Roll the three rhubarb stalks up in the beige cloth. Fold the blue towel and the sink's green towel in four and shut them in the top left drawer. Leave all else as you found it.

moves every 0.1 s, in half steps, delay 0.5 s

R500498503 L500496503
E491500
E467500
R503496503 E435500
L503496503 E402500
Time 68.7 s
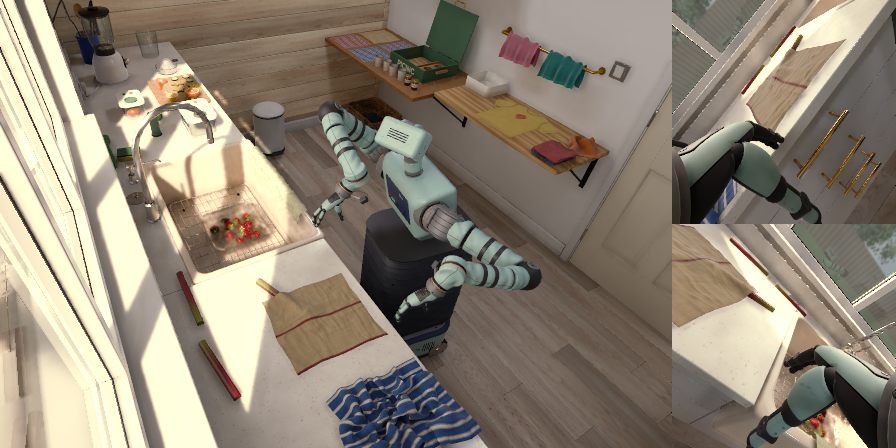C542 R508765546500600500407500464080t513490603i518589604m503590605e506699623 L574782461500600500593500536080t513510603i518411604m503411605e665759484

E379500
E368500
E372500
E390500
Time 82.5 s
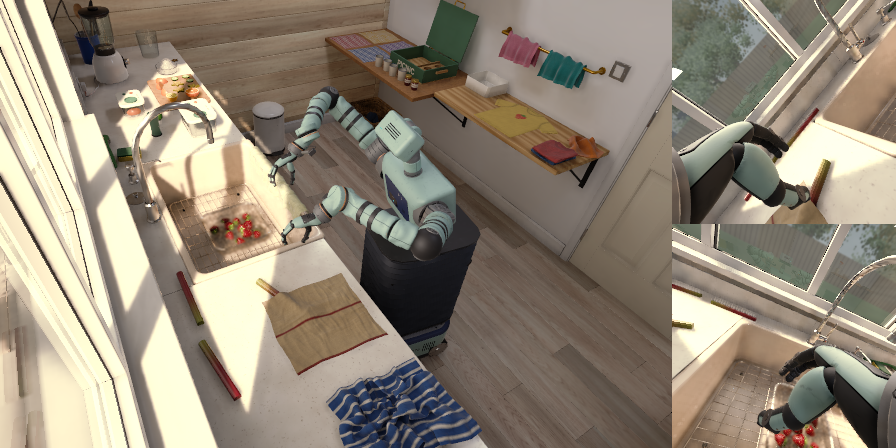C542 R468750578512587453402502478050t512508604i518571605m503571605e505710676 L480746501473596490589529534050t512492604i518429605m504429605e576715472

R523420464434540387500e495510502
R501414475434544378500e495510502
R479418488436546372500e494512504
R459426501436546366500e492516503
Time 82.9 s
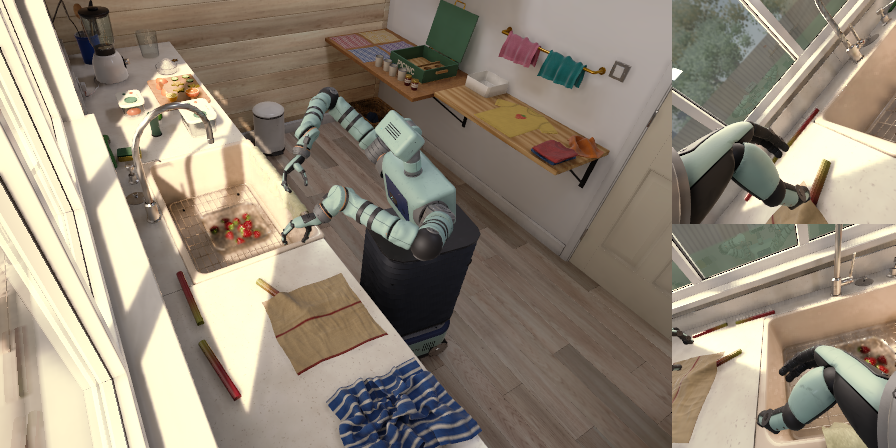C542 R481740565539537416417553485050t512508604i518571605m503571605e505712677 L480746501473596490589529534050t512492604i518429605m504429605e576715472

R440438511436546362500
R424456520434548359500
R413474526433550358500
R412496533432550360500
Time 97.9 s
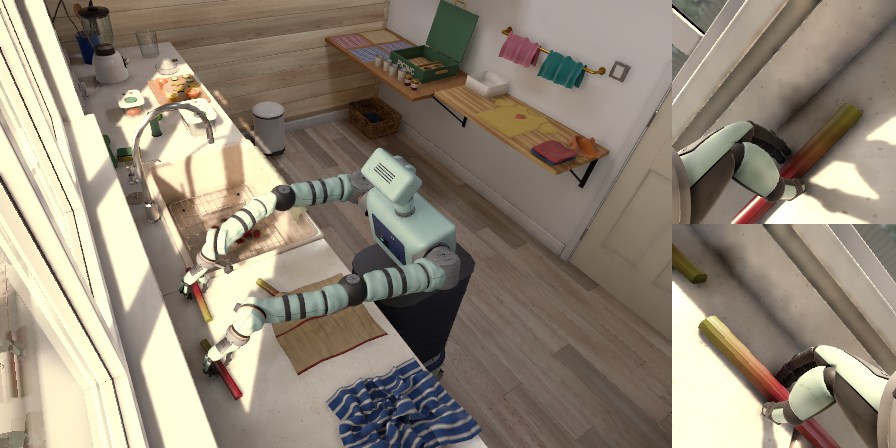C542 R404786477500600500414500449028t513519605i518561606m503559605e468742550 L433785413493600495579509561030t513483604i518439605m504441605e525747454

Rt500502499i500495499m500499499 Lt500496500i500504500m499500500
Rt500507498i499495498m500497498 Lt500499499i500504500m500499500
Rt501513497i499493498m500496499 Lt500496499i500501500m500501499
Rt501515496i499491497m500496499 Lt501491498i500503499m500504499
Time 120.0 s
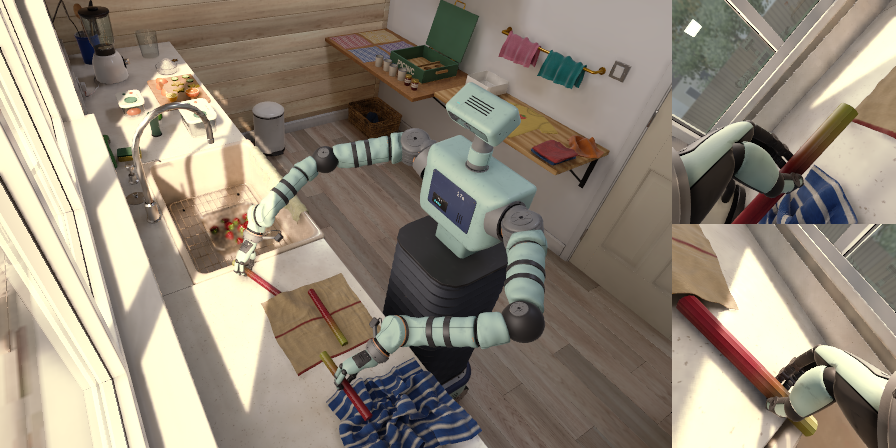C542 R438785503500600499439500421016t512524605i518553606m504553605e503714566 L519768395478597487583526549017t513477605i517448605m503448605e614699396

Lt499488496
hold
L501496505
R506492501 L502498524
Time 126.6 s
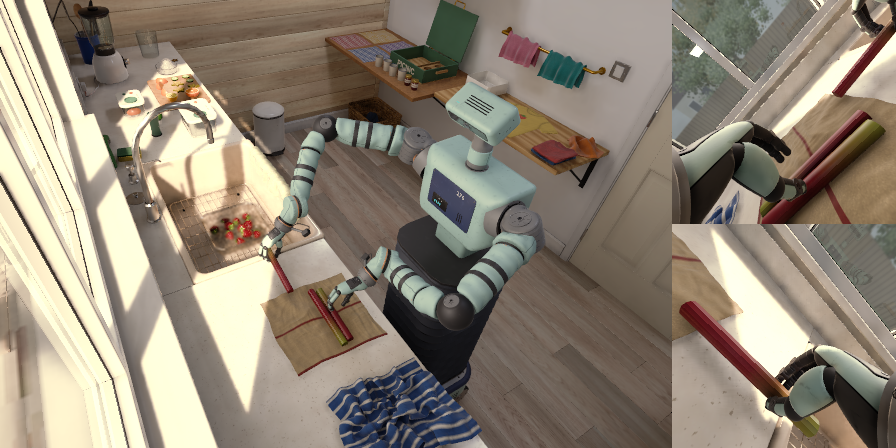C542 R460777511500600500414500449016t512524605i518553606m504553605e503691581 L517774460472595486583531547034t512484605i518437605m503437605e588720416

L579494433522502490500e607454450
L576494436522500490500e607452461
L570496442521500492500e599456475
L559494449517502494500e583456486
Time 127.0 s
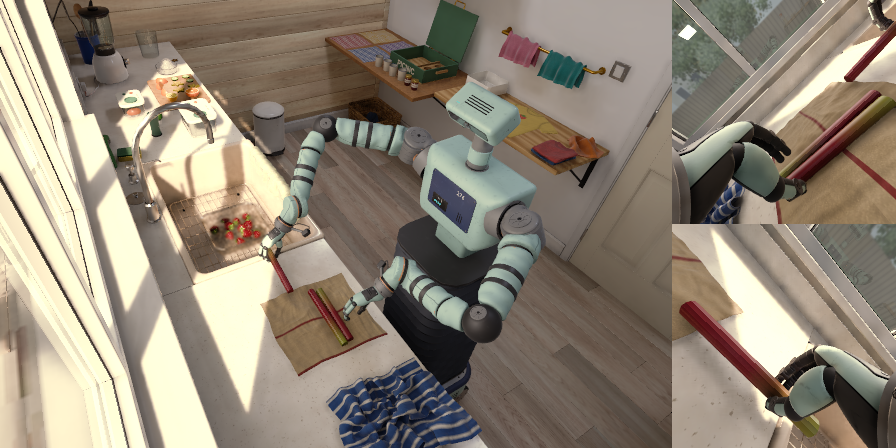C542 R460777511500600500414500449016t512524605i518553606m504553605e503691581 L532773449477597499584520550034t512484605i518437605m503437605e604713402

L547496460513502494500e561468495
L527496479508500495500
hold
hold
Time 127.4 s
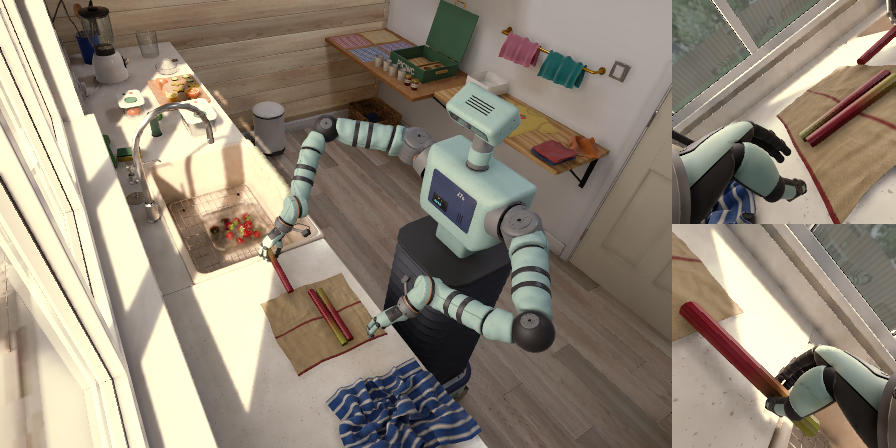C542 R460777511500600500414500449016t512524605i518553606m504553605e503691581 L548772435484597516586506551034t512484605i518437605m503437605e627704394

hold
hold
hold
L503498502
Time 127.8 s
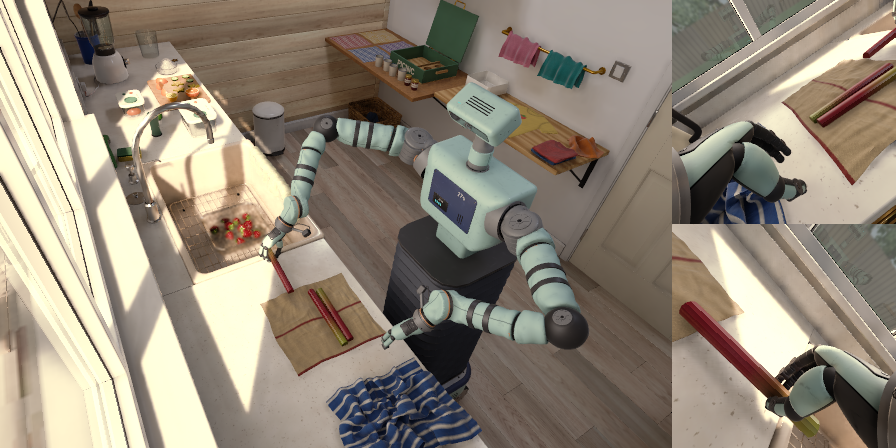C542 R460777511500600500414500449016t512524605i518553606m504553605e503691580 L555772430487597522586500551034t512484605i518437605m503437605e637699393

L502498504
L501498503
hold
hold
hold
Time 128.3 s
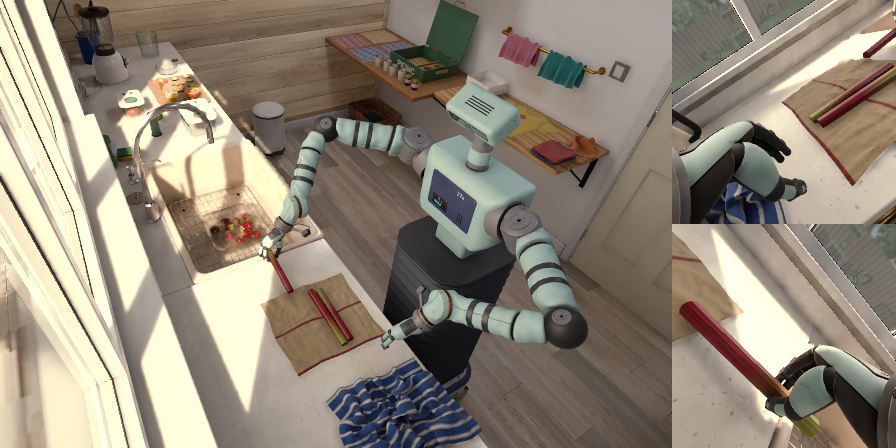C542 R460777511500600500414500449016t512524605i518553606m504553605e503691581 L554772430487597522586500551034t512484605i518437605m503437605e636699393

R518494490498502499500
R533492476497502498500
R543490467495502497500
R548490463495502497500
R551490461495500497500
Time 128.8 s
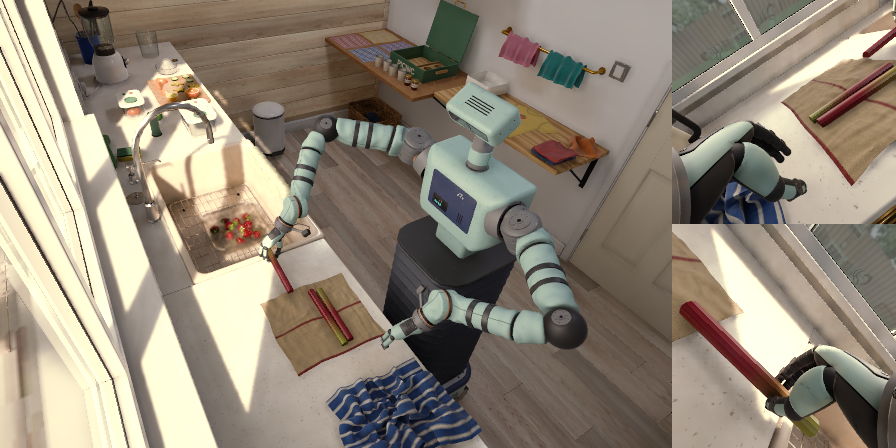C542 R460777511500600500414500449016t512524605i518553606m504553605e503691580 L554772430487597522586500551034t512484605i518437605m503437605e636699393

R552488459495500497500
R553490457495502497500e498502473
R553490457495502497500e498502468
R552492459e499502467
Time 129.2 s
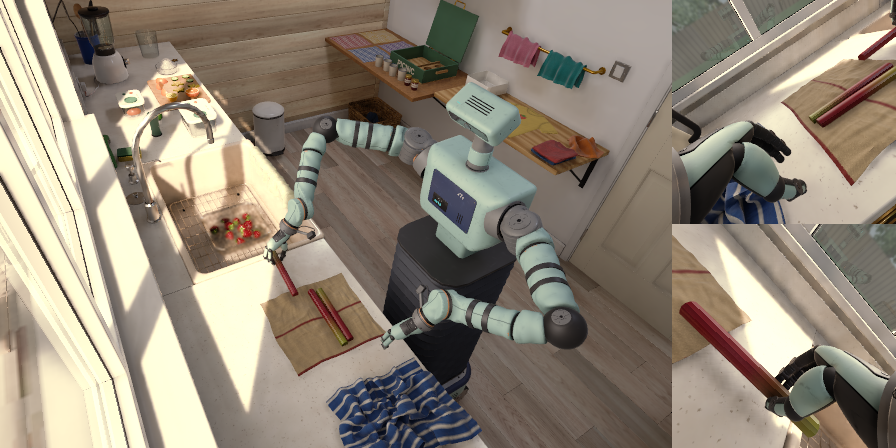C542 R467776505502600498413500450016t512524605i518553606m504553605e502691578 L554772430487597522586500551034t512484605i518437605m503437605e636699393

R551494458497500498500e499504462
R549496457e501506456
R552498456e502508454
R554498453e504510446
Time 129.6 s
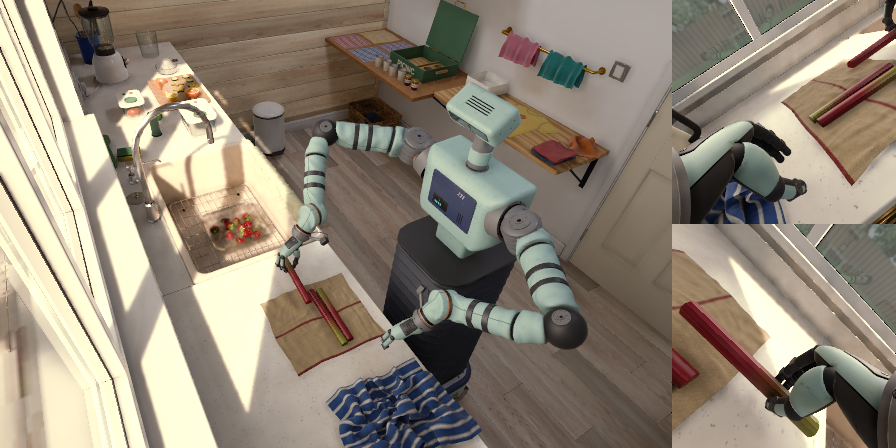C542 R479774495504600494413500451016t512524605i518553606m504553605e502692573 L554772430487597522586500551034t512484605i518437605m503437605e636699393

R555502451e506510443
R551502454
R545502459
R534504471
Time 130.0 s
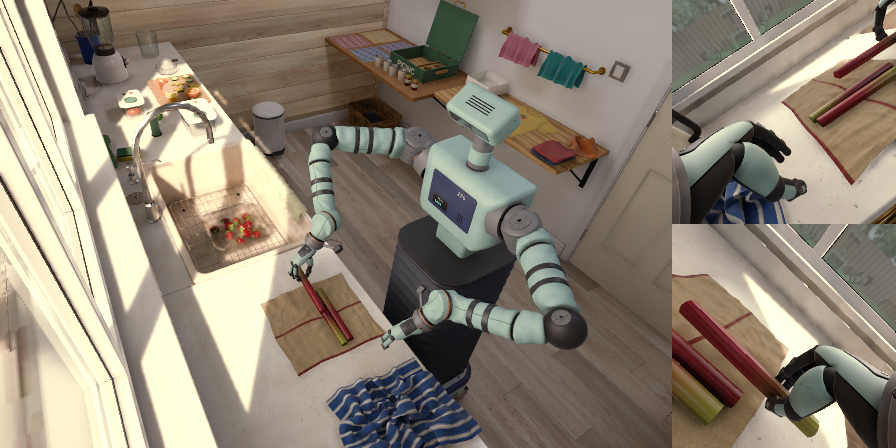C542 R490774485505600492413500451016t512524605i518553606m504553605e502693564 L554772430487597522586500551034t512484605i518437605m503437605e636699393

R523504481
R513506489
R505510496
R503512499
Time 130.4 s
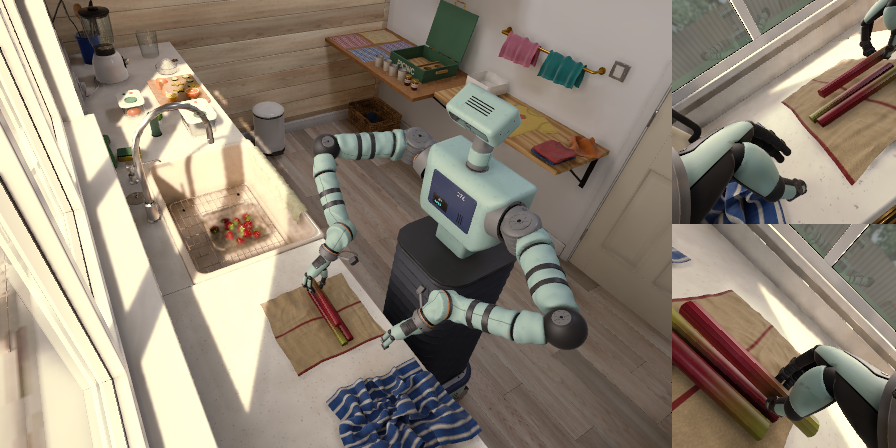C542 R501775474505600492413500451016t512524605i518553606m504553605e504695552 L554772430487597522586500551034t512484605i518437605m503437605e636699393

R502510501499500502500
R502510501
R502508501
R502504501
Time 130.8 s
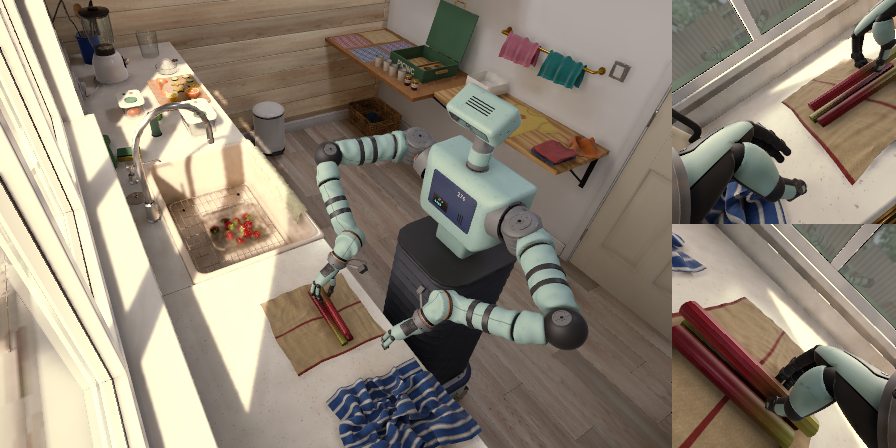C542 R506777470505600492413500451016t512524605i518553606m504553605e505698548 L555772430487597522586500551034t512484605i518437605m503437605e636699393

hold
hold
hold
hold
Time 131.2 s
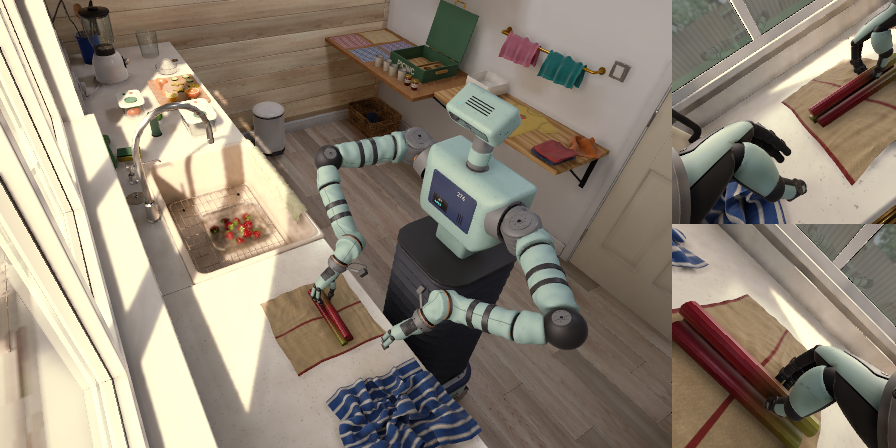C542 R506780469504600492413500451016t512524605i518553606m504553605e505700547 L554772430487597522586500551034t512484605i518437605m503437605e636699393

R500496504
R499496506
hold
hold
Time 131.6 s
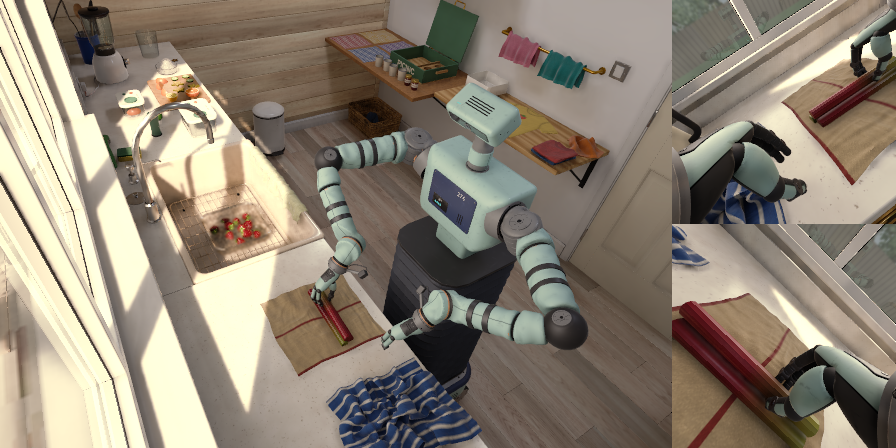C542 R506780469504600492413500451016t512524605i518553606m504553605e505700547 L554772430487597522586500551034t512484605i518437605m503437605e636699393

hold
Rt501509498i500494498m500498499
Rt499500500i500499500m500499500
Rt500499500i500501500m500501500
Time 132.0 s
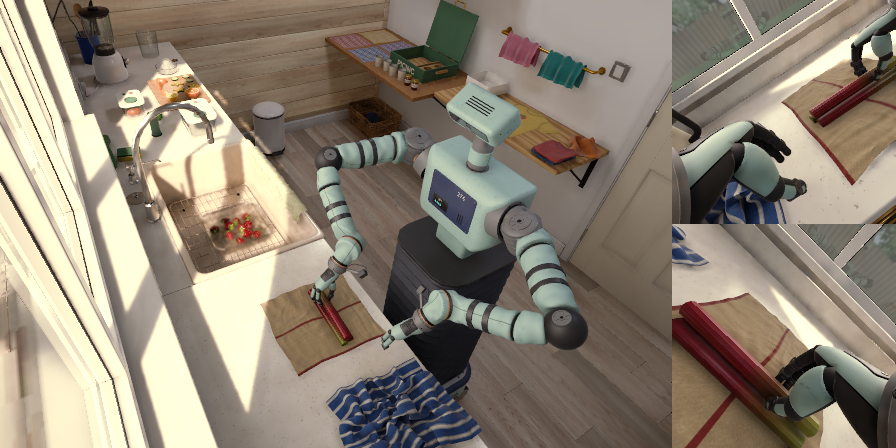C542 R505780470504600492413500451016t512524605i518553606m504553605e505700547 L554772430487597522586500551034t512484605i518437605m503437605e636699393

Rt500499500i500502500m500502500
Rt500499500i500502500m500503500
Rt500498500i500503500m500503500
Rt501495499i500506499m500506500
Rt501496499m500504500
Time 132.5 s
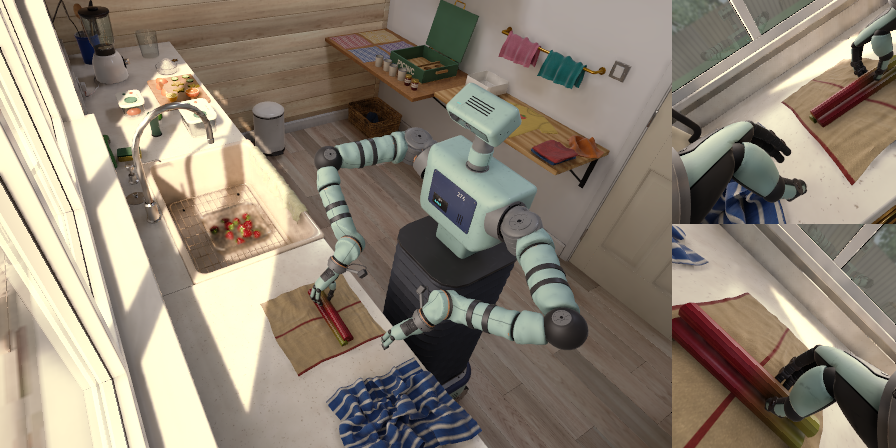C542 R505780470504600492413500451019t512522605i518554606m504554605e505700547 L554772430487597522586500551034t512484605i518437605m503437605e636699393

R501498503t501498500i499504500m500503500
hold
hold
Ri500499500
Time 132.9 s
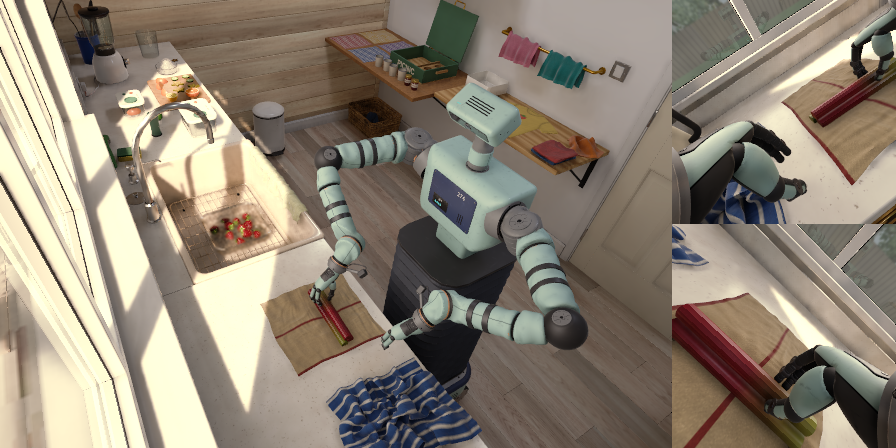C542 R505780470504600492413500451025t512520605i518557606m504557605e505700547 L554772430487597522586500551034t512484605i518437605m503437605e636699393

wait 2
R501482505
R500466507
R499464509
R502470513t500502500i500498500m500498500 L501498505t500496500i500503500m500503500
R513484529t500506499i500496499m500499500e496482519 L493502519497500498500t500495499i500501500m500501500
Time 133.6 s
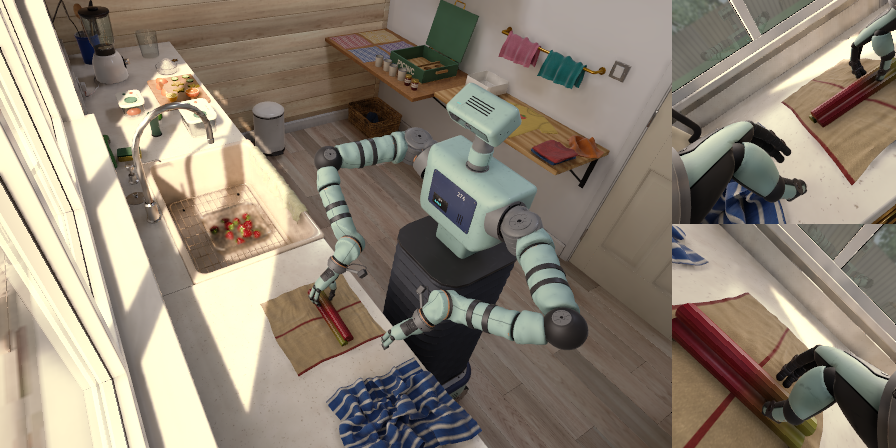C542 R505780470504600492413500451030t513518605i518561606m504560605e505700547 L554772430487597522586500551034t512484605i518437605m503437605e636699393

R524498549498500499500t500502500i500498500m500499500e493490531 L482506538493500496500t501491498i500504499m500502499
R539504572495498497500 L471512560490500494500t500498500i500501500m501500500
R548510587496496495500 L468518574488500493500t500496500i500503500m500502500
R546510579496496495500 L468518574489500496500t500493499i500505500m500503500
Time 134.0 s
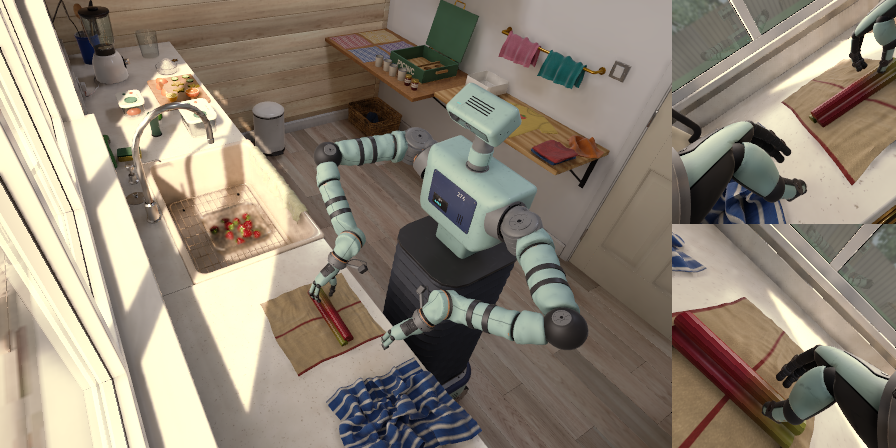C542 R505775471504600492413500451030t513518605i518560606m504560605e504696550 L554772430487597522586500551034t512484605i518437605m503437605e636699393

R540512561 L474518564492500498500t500501500i500499500m500500501e423534528
R529516538 L484518546497500498500i500499500m500501500
R518520520500500500500 L491516530498500499500t500506501i500498500
R511522509 L498516520
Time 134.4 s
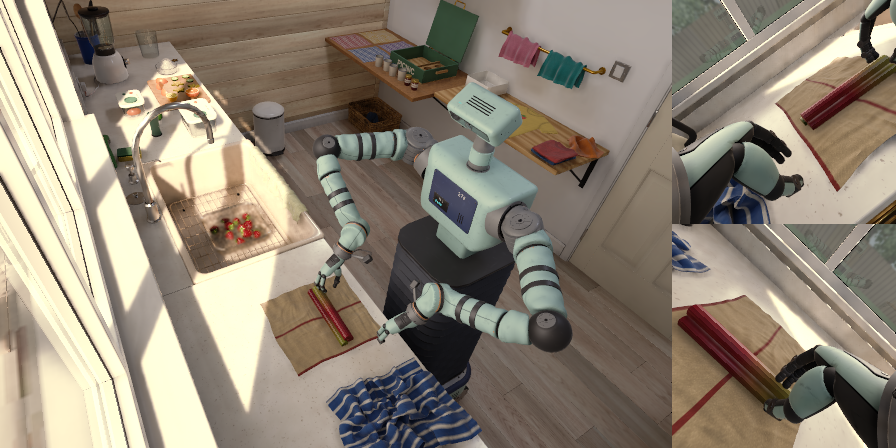C542 R512774483505599490413499450025t513520605i518558606m504559605e502695561 L550775439490598517586500551026t513478604i517440605m503439605e621706395

R509522505e500516496 L499516513
R505518503 L499514509
R501514503 L501512505
R501512503 L502510501
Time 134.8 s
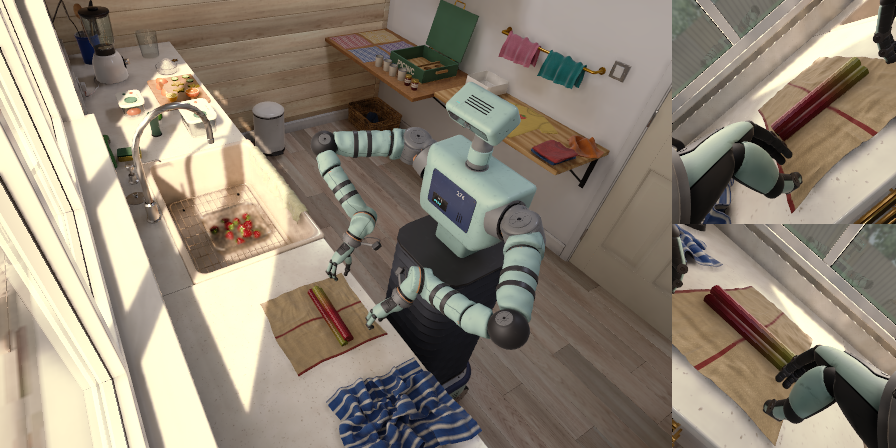C542 R519778494507599488414500449026t513520605i518558606m504559605e502700567 L545779451493599512586500551024t513478604i517441605m503441605e608713400

R502510501 L502508501
L502504501
hold
hold
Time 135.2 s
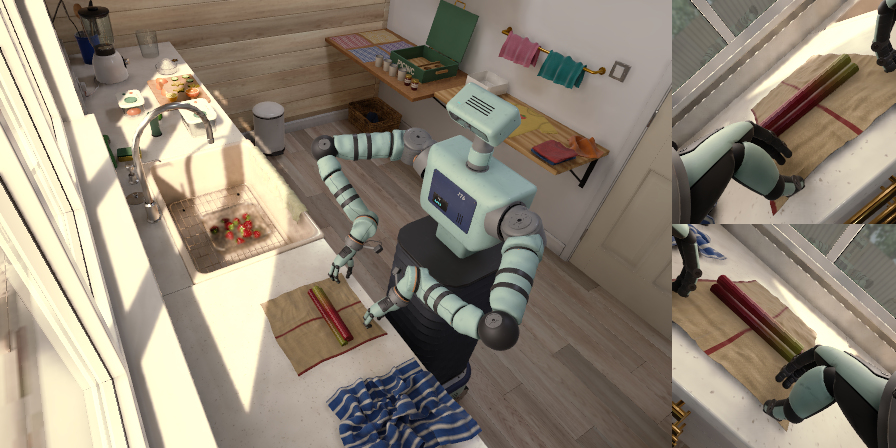C542 R520783495507599488414500449026t513520605i518558606m504559605e502703566 L544783454493599512586500551026t513480605i517441605m503441605e607716402

hold
hold
R503498499
hold
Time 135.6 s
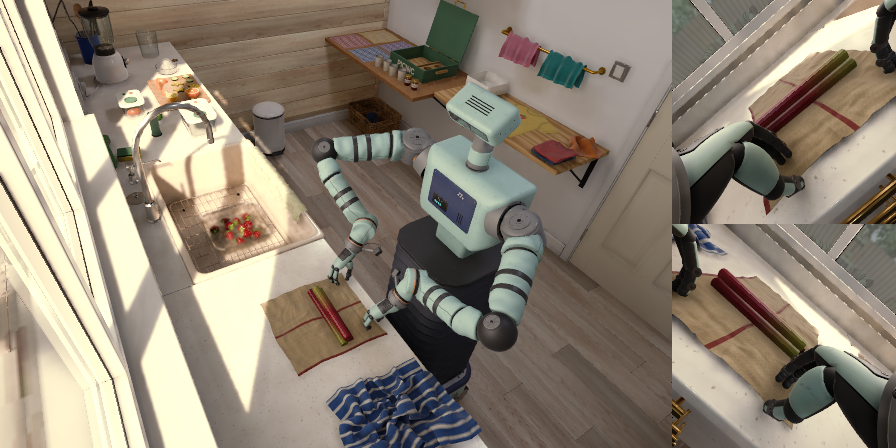C542 R520785495507599488414500449026t513520605i518558606m504559605e502704566 L544785454493599512586500551026t513480605i517441605m503441605e607718402

hold
hold
hold
R502498501 L502498501
R502500501t500503500i500496500m500497500 L502500501t500496500i500502500m500502500
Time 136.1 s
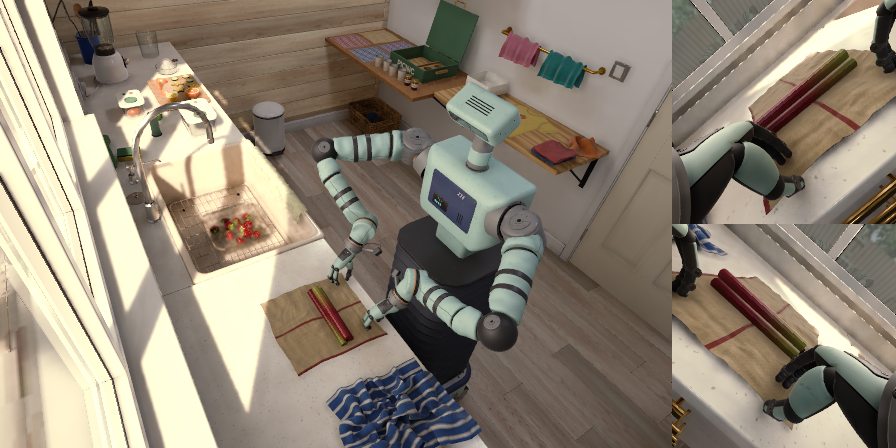C542 R520785495507599488414500449026t513520605i518558606m504559605e502704566 L544785454493599512586500551026t513480605i517441605m503441605e607718402

Rt500506500i500494500m500495500 Lt500494500i500504500m500505500
Ri500494500
Rt500505500i500494500m500496501 Lt500495500i500504500m500504500
Rt500505500i500494500m500496501 Lt500495500i500504500m500504500
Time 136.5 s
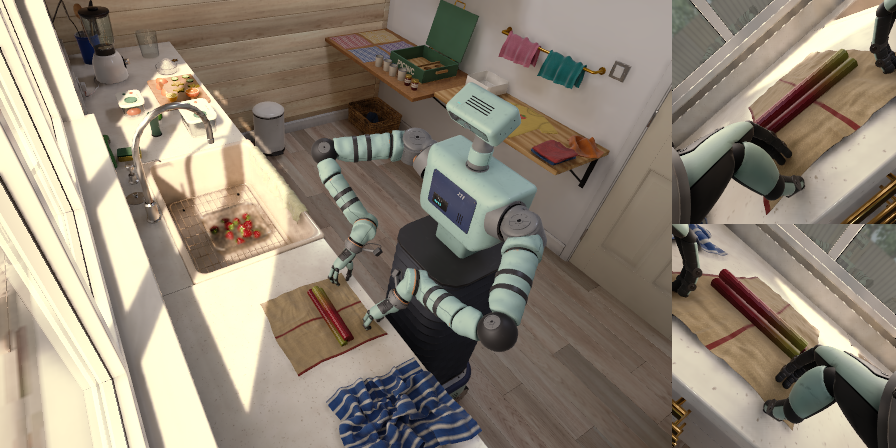C542 R520785495507599488414500449026t513520605i518558606m504559605e502704566 L544785454493599512586500551026t513480605i517441605m503441605e607718402

Rt500505499i500494499m500495500 Li500504500m500504500
Rt500506500i500493500m500494500 Lt500495500i500504500m500504500
Rt500505500i500494500m500494500 Lt500495500i500504500m500504500
Rt500504500i500494500m500495500 Lt500495500i500504501m500504501
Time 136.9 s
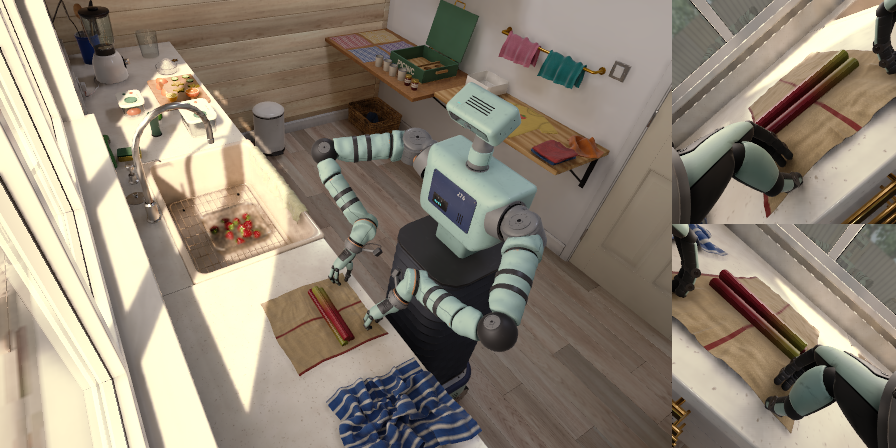C542 R520785495507599488414500449015t513526605i518552606m504555605e502705566 L544785454493599512586500551016t513474605i517445605m503446605e607718402

Rt500505500i500493498m500495500 Lt500495500i500504500m500504501
Rt500505500m500495500 Lt500495500i500505500m500504501
Rt500506500m500495500 Lt500495500i500507499m500505500
Rt500507499m500495500 Lt500494500m500505500
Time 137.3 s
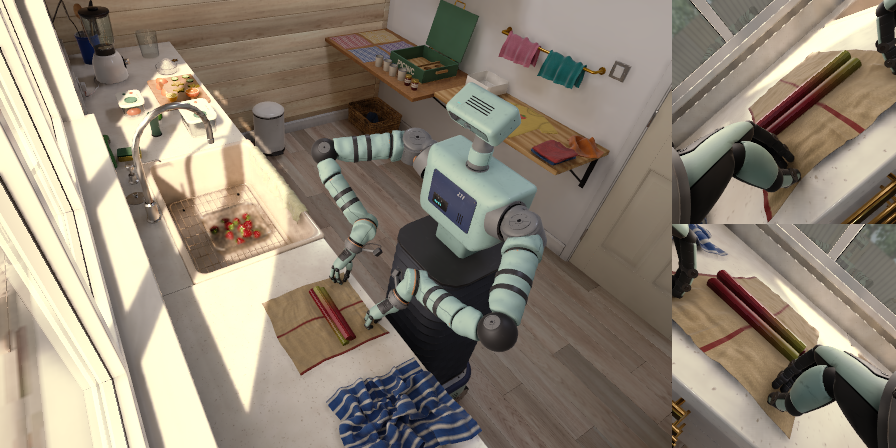C542 R520785495507599488414500449003t513531605i518545606m504549605e502705566 L544785454493599512586500551007t513469605i517450605m503450605e607718402

Rt500507499m500495500 Lt500494499i500506499m500506500
Ri499498499m500499500 Li500505499m500506500
Rt501513496i499492497m500497499 Lm500501500
Rt502521492i498487494m500495497 Lt501487496i499506498m500504498
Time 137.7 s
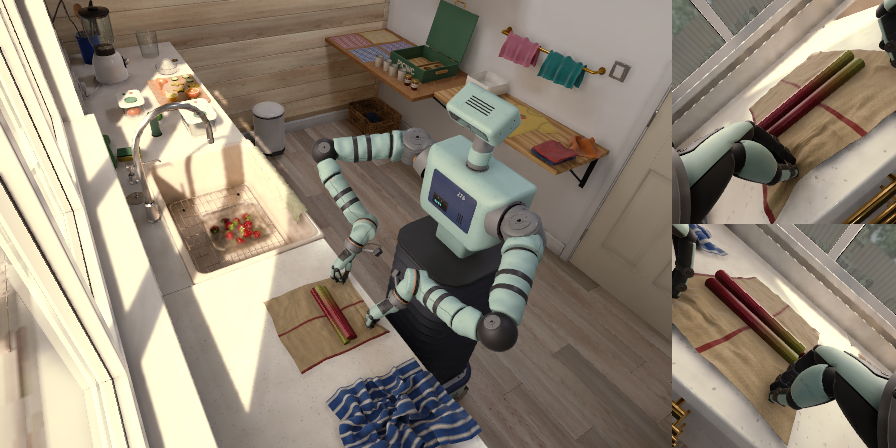C542 R520785495507599488414500449000t513534606i518542605m504543605e502705566 L544785454493599512586500551000t513465605i518454606m503454605e607718402

Rt503525489i497483492m500493496 Lt502479492i499511495m501506496
Lt503474489i498514493m501509495
hold
Rm502493497 Li496511495
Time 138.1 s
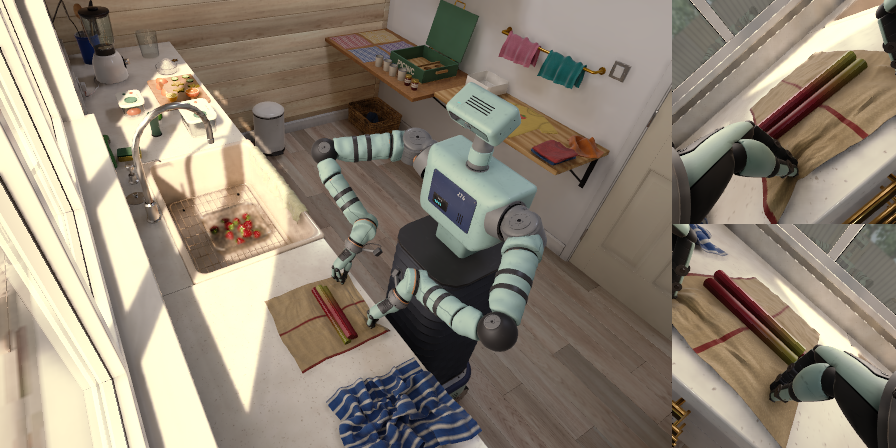C542 R520785495507599488414500449000t512536606i518543606m504541605e502705566 L544785454493599512586500551000t513464606i518458606m503457607e607717402

Li497511495
hold
hold
hold
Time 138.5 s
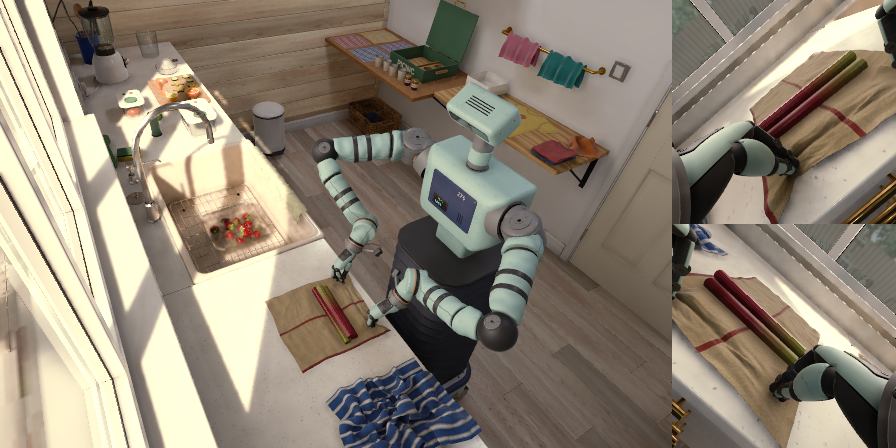C542 R520786495507599488414500449000t511542604i519540605m502540604e502705566 L544785454493599512586500551000t511459604i519461604m504457606e607718402

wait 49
L509500505
L514500508
L517502510
L519502511
L517502510
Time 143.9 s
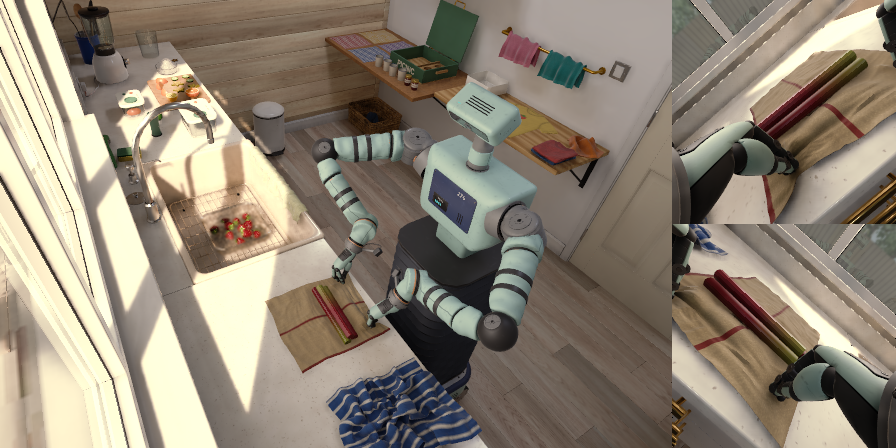C542 R520786495507599488414500449000t512542604i519540605m504540605e502705566 L544785454493599512586500551000t511459604i519460605m504457606e607717402

L514500508
L504488505
L495476501e491480499
L487470499e487472499
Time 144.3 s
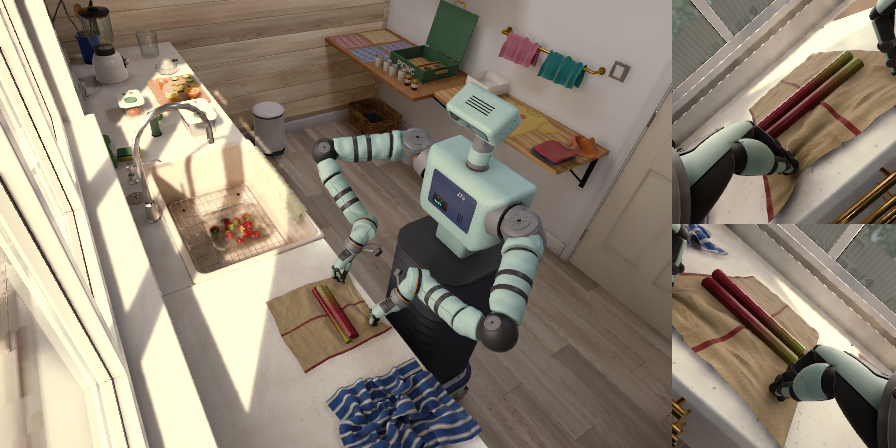C542 R520786495507599488414500449000t512542604i519540605m504540605e502705566 L547785455493599512586501551000t511459604i519460605m504457606e608719402

L480470495
L471482490
L464494483
L463502480
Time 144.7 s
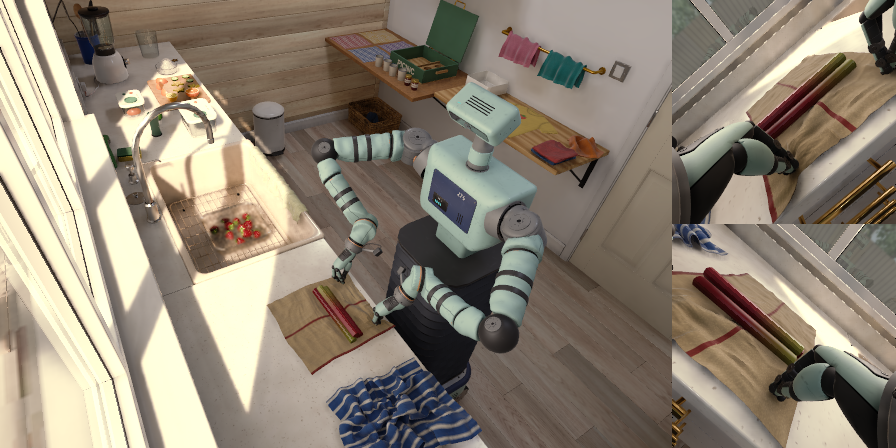C542 R520786495507599488414500449000t512542604i519540605m504540605e502705566 L548784456493599512586500551000t511459604i519460605m504457606e607717402

L468506483
L480508490
L491510495
L497512498
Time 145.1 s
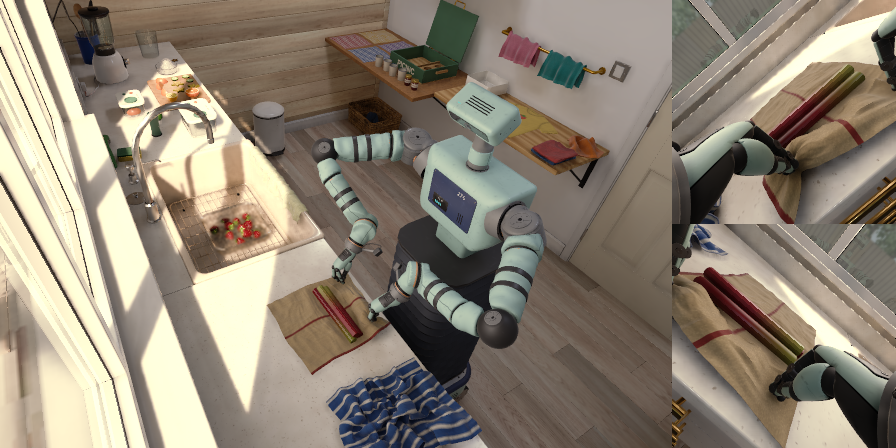C542 R520786495507599488414500449000t512542604i519540605m504540605e502705566 L542779455493599512586500551000t511459604i519460605m504457606e605714402

L500514500
L500514500
L500512500
L500506500
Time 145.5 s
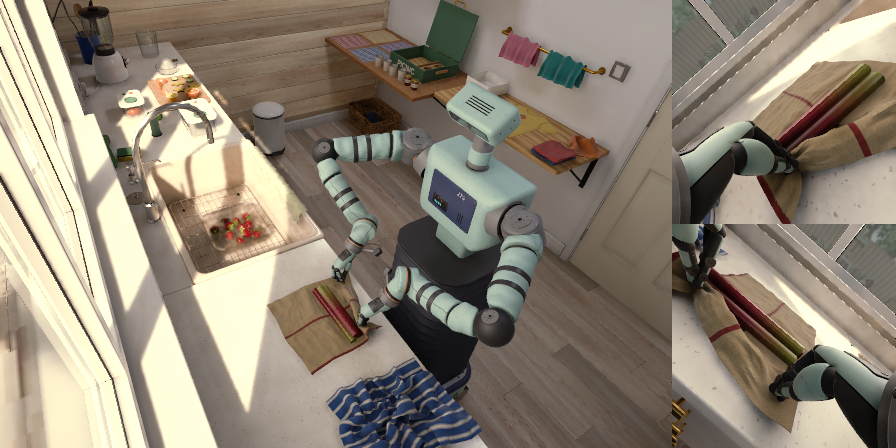C542 R520786495507599488414500449000t512542604i519540605m504539605e502705566 L536782451493599512586500551000t511459604i519460605m504457606e604714403

hold
hold
hold
hold
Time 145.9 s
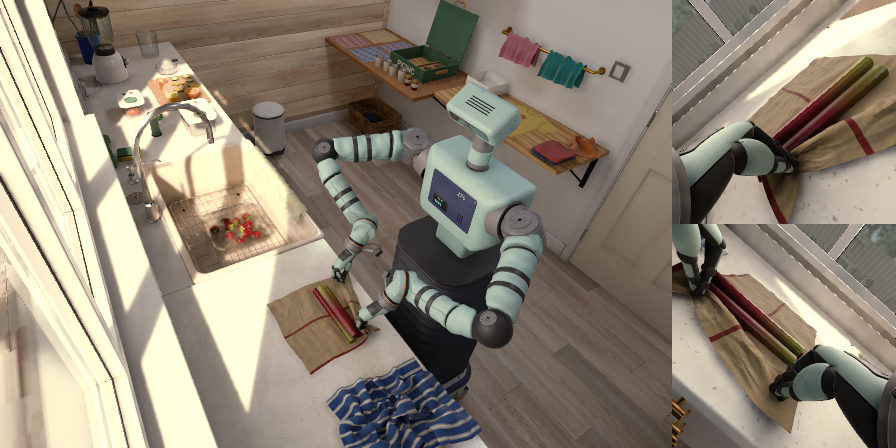C542 R520786495507599488414500449000t512542604i519540605m504540605e502705566 L536785451493599512586500551000t511459604i519460605m504457606e604717403

L502502501
L503498502
L506490501
L508484502
L511480504
R502498501 L515484506
R502496501 L516492508e501492498
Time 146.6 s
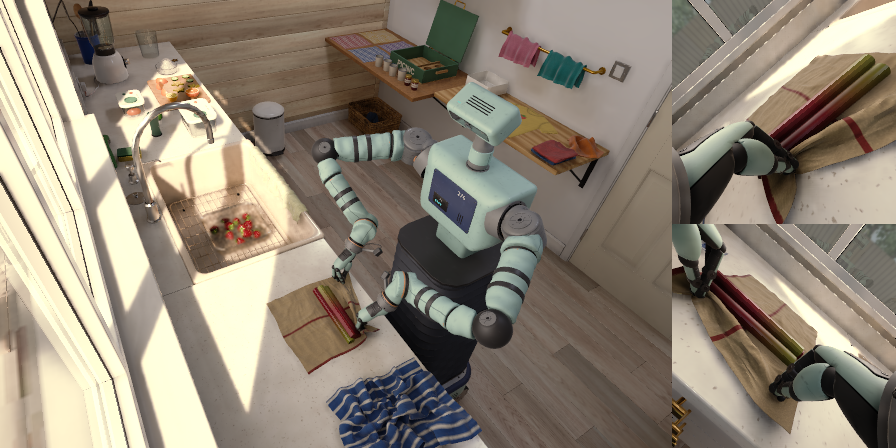C542 R520786495507599488414500449000t512542604i519540605m504540605e502705566 L536785451493599512586500551000t511459604i519460605m504457606e604717403

R502492501 L518498509
R500490500 L523498509
R500488500 L526500511
R502486501 L526498511
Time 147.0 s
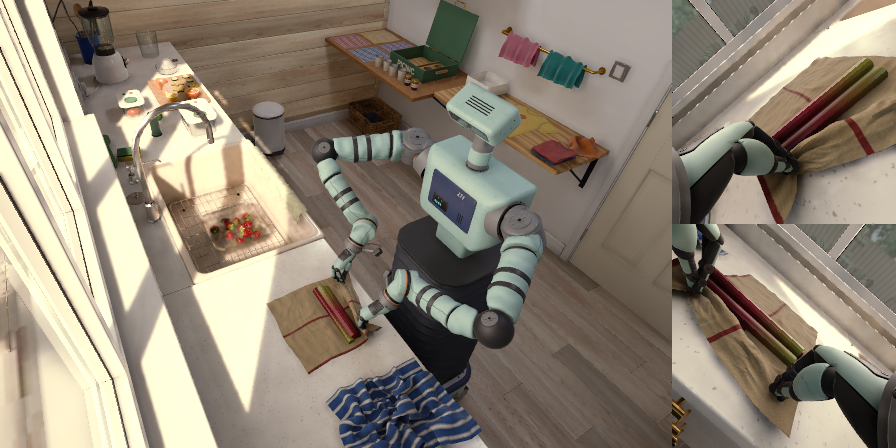C542 R520786495507599488414500449000t512542604i519540605m504539605e502705566 L537782451493599512586500551000t511458604i519460605m504457606e605715402

R502486501 L524498510
R500488500t501495501i499502501m499502500 L520500510
Rt500495501 L514500508
R502496501t499495500i500502501m499502501 L507498504
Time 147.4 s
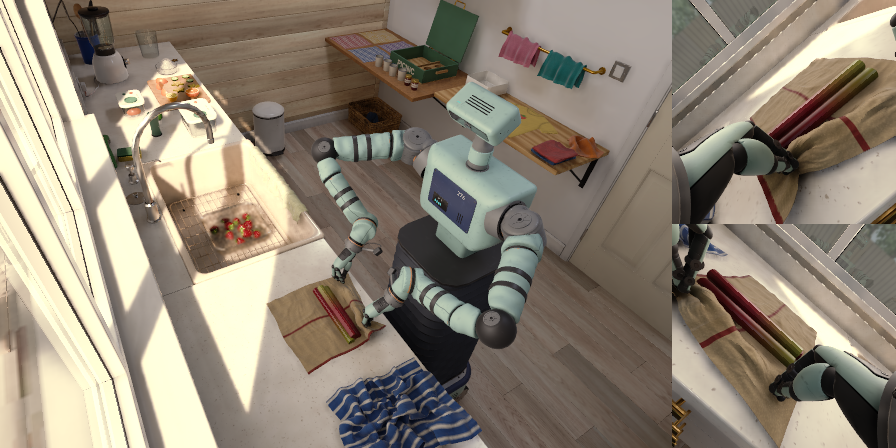C542 R520784495507599488414500449000t512542604i519540605m504540605e502703566 L542782453493599512586500551000t511458604i519460605m504457606e606715402

Rt500497500
hold
Rt499497500m499502501
hold
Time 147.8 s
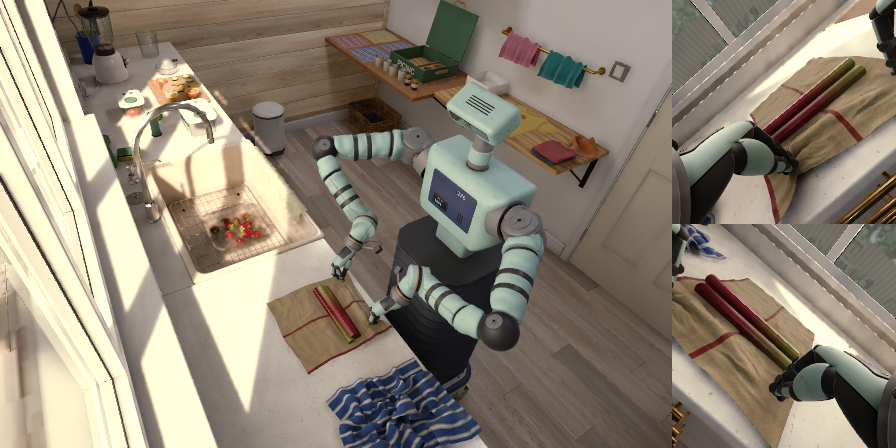C542 R520782495507599488414500449000t512541604i519541605m504540605e502702567 L546783455493599512586500551000t511458604i519460605m504457606e608717401

hold
Rt500499500i501500500
hold
Rt500499500m499501500
Rt500495500i501504501m500504500
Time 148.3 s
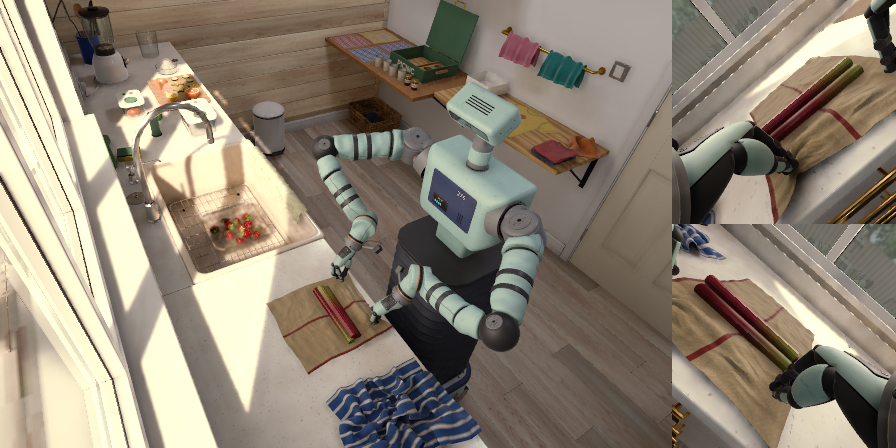C542 R520782495507599488414500449000t511539603i519542605m502541605e502702567 L546783455493599512586500551000t511458604i519460605m504457606e608717401

R503498502t499486501i501511502m499512501
R505498503t500481501i501518502m499516501
R505498503t500483501i500518501m500515500
R505498503499500502500t501490500
R507498504i499509499m502504499
Rt501499500i499503498
R505496503
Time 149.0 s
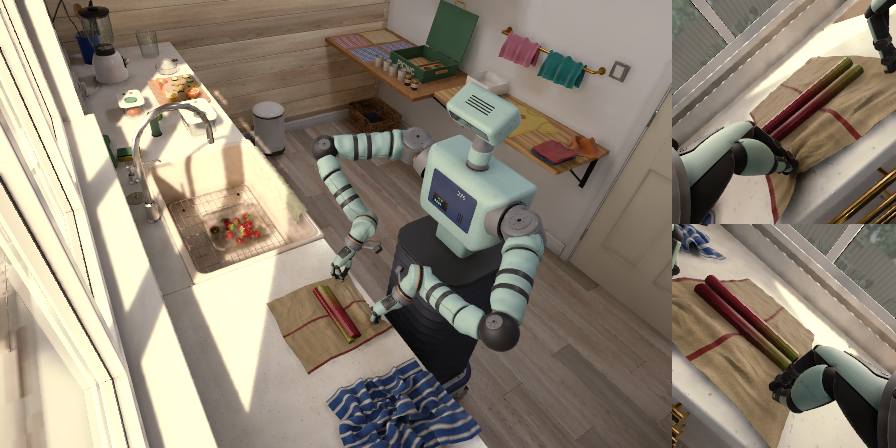C542 R520782495507599488414500449002t510532603i520545606m502548606e502702567 L546783455493599512586500551000t511458604i519460605m504457606e608717401

R507496504i499499499
R505498503499500502500t501501501i499499499
R505498503
R505498503
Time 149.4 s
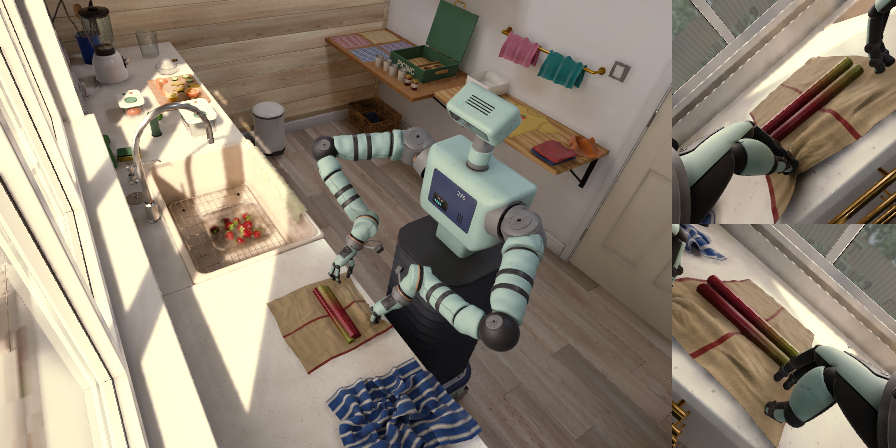C542 R521782496506599488414499449028t511519604i520561607m502560606e502703567 L546783455493599512586500551000t511458604i519460605m504457606e608717401

hold
R502500501
R502502501
R502504501
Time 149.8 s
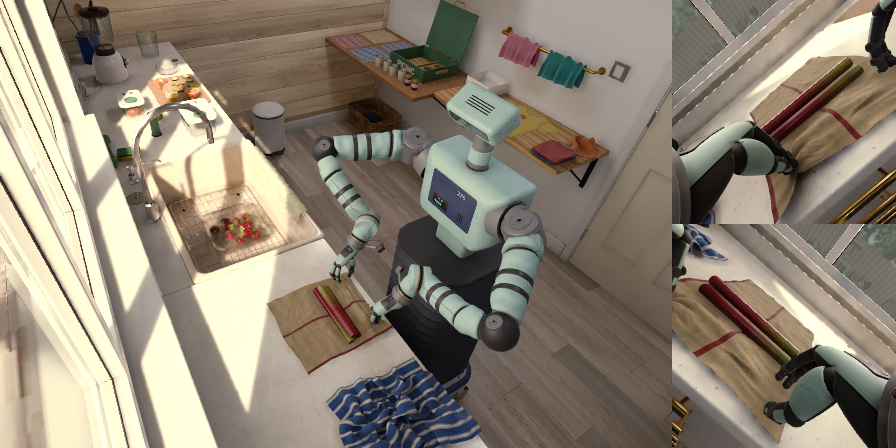C542 R522782496506599487414498449028t512519604i518560605m503560605e502703567 L546783455493599512586500551000t511458604i519460605m504457606e608717401

R503506502
R503510502e500502493
R502510501e500502493
R502508501
